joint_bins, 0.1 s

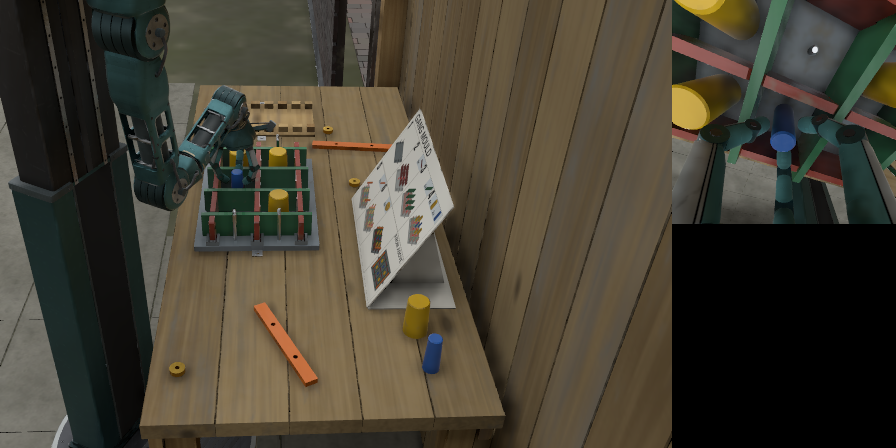R joints -89 0 114 15 -76 159, 60 354 85, -1 0 -100, 36 -93 -1, 40, tips 0 -28 153, 24 14 152, -25 14 153. Torso joints 748. Base. Camera 889 -981 1054, -31 75 -58, 91 41 5

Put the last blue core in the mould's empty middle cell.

128 129 132 128 123 129 69 128 128 128 128 128 128 128 128 128 128 128 128 128
